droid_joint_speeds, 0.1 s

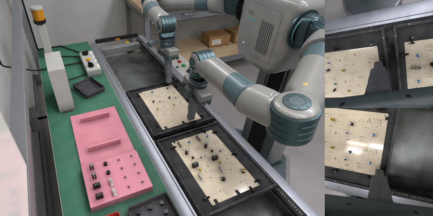R joints 78 50 -85 135 -98 84 -96, 432 -179 18, 0 14 -99, 1 -99 -14, 0. L joints 84 37 -92 127 -98 80 -89, 466 97 18, 0 -14 -99, -1 99 -14, 0. Torso joints 614. Base. Camera 886 752 662, -33 -72 -62, -91 41 1

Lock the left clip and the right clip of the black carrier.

[-0.11, -0.01, -0.06, -0.03, -0.15, -0.05, -0.02, 1.00, -0.10, 0.00, -0.06, -0.06, -0.12, -0.05, -0.05, 1.00, -0.001, 0.000, 0.000, 0.00]
